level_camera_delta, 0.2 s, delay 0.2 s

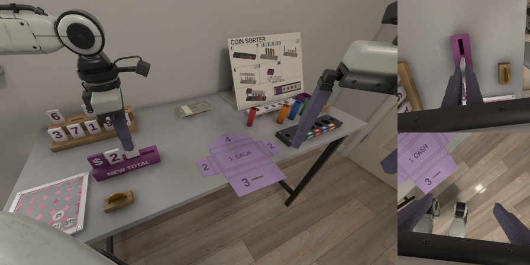R 253 208 191, 0 100 0, 91 0 -41, 128. L -194 303 308, 0 100 0, 40 0 -91, 8. Base. Camera 394, 0 65 76, 100 0 0

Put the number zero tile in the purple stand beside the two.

R500500500 L500511500500500500492
